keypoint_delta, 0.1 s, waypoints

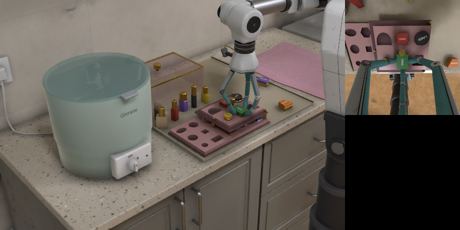R 184 813 1372, 0 100 0, 99 0 15, 31, tips 0 -24 199, 19 13 198, -15 10 198. Base. Camera 879, -2 51 86, 100 4 0

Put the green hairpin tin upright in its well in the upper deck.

R500501500514500502485500498t501515497i487483495m505496499 B500500500
